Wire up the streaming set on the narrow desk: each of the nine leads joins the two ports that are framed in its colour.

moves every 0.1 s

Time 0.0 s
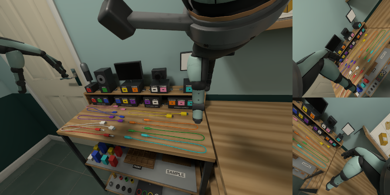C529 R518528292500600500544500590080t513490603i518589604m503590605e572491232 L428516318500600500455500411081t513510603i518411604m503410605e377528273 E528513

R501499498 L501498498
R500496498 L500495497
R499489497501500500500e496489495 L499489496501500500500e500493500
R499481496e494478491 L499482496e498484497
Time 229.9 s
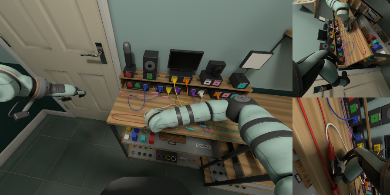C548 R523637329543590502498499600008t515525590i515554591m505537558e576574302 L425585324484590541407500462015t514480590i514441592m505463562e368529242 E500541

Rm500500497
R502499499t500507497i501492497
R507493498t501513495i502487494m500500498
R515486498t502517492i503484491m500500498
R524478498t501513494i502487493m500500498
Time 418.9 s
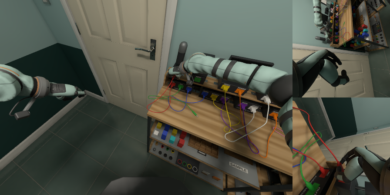C548 R538606383519590540409500541003t514527591i515549592m505537553e594550299 L425585324483590541407500462011t514477590i515444591m506463562e369526242 E500541

hold
Rt501510495i502491494
Ri502490494
R501498500t501511495
R502498501
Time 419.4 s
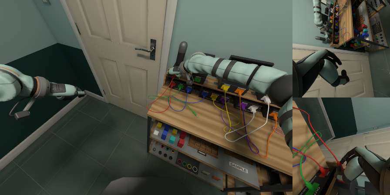C548 R538606383519590540409500541003t515527591i515549592m505537553e593550299 L425585324483590541407500462011t514477590i515444591m506463562e369526242 E500541

R502499502
R503499503
R503498504
R504498505t501512494i502489494
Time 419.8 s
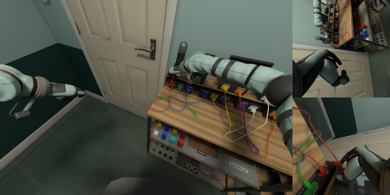C548 R539605385518590540409500541003t516527591i515549592m505537553e593551300 L425585325483590541407500462011t514477590i515444591m506463562e369526243 E500541

R505499506t501514493i503487493
R505500506t501516491i503486491
R504500505t501518490i503484490
R504500504500498500500t502519488i504484488
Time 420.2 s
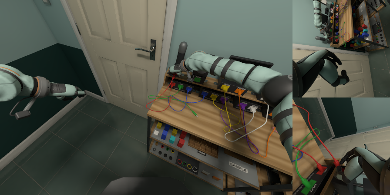C548 R540605388518590540409500541002t516528591i516548591m505537553e591552301 L425585325483590541407500462011t514477590i515444591m506463562e369526243 E500541

R504501504t502521487i504482487
R504502505500498500500
R503503504500498500500t501514493i502489494
R503503503500498500500t501514493
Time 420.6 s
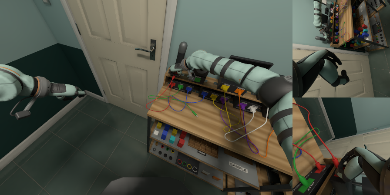C548 R541605389517590541408500538000t516534587i517542588m505537553e590553302 L425585325483590541407500462011t514477590i515444591m506463562e369526243 E500541

R503503503500498500500t499497503i499502504m500499510
R504503502500498500500t499501503i500500503
R504504503m500500508
R504504503t499502502
